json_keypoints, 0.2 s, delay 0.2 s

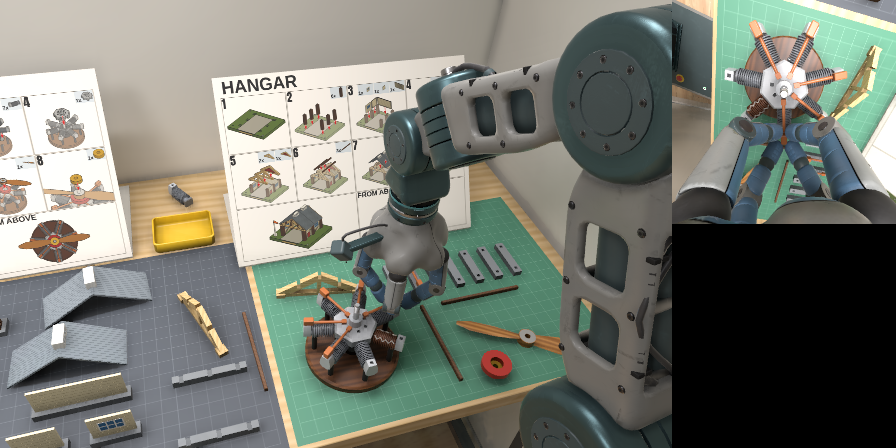R 531 71 90, 0 0 -100, 93 -36 0, 12, tips 0 -16 157, 15 0 157, 0 15 157, -15 0 157. Base. Camera 48 234 688, 72 -11 -68, -10 -99 5
{"arm": {"points": [531.9, 71.4, 210.3, 516.7, 77.0, 90.3, 546.3, 65.6, 90.2], "thumb": [0.0, -15.6, 157.2], "index": [15.4, 0.0, 156.6], "middle": [0.0, 15.2, 157.4], "ring": [-15.2, 0.0, 157.4]}, "base": [0.0, 0.0, 0.000]}

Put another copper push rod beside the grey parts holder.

{"arm": {"points": [549.5, 62.0, 248.8, 539.7, 64.1, 128.8, 559.2, 60.0, 128.8], "thumb": [0.0, -13.6, 156.2], "index": [11.8, 0.0, 154.8], "middle": [0.0, 10.8, 155.3], "ring": [-11.2, 0.0, 155.5]}}
